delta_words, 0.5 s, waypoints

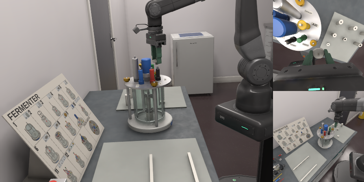R 74 249 1140, 0 100 0, -36 0 93, 38. Base. Camera 512, -3 32 95, 100 8 0

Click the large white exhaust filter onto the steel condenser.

R left 65 up 73 near 65 tipaway 0 close 38 B500500500
